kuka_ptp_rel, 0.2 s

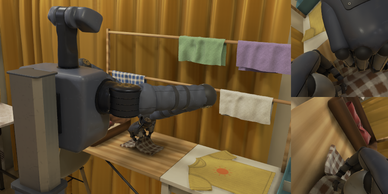R joints 88 39 -120 114 41 -26 14, 480 -60 49, 37 -5 -93, 11 99 0, 0, tips 15 40 122, 16 56 124, 7 45 63, -10 43 56, -22 41 51. L joints 94 3 -132 64 -21 34 102, 560 -69 49, 5 0 -100, 11 99 0, 0, tips 15 -40 123, 17 -56 124, 7 -45 63, -10 -43 56, -22 -42 51. Torso joints 702. Base. Camera -715 -689 680, 86 43 -28, 46 -89 4

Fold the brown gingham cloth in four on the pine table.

R: PTP_REL {A1 0.96, A2 0.02, A3 -0.22, A4 0.39, A5 0.91, A6 -0.07, A7 -0.19}
L: PTP_REL {A1 0.14, A2 0.98, A3 1.53, A4 1.02, A5 -2.79, A6 0.26, A7 2.01}
SET_torso({t1 -1.0})
